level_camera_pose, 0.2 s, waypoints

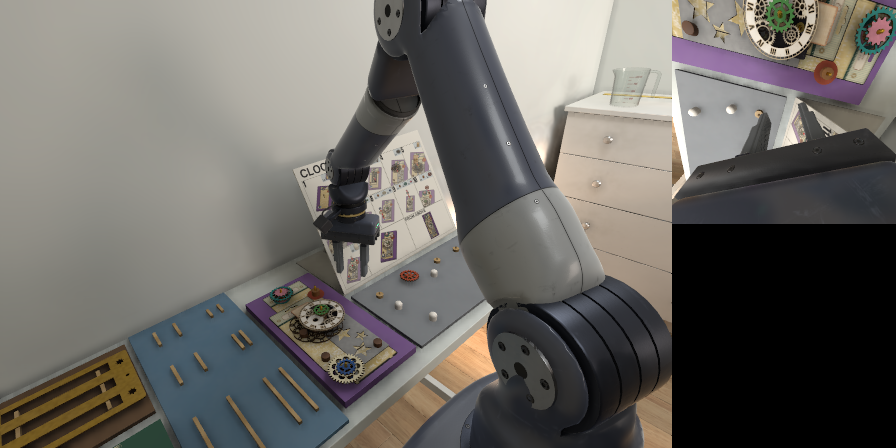R 2 455 675, -1 100 -4, -94 0 34, 42. Base. Camera 537, -3 46 89, 100 7 0
R501614419499600496406500534042 B500500500

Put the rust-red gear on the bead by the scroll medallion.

R514615423500600498406501534042
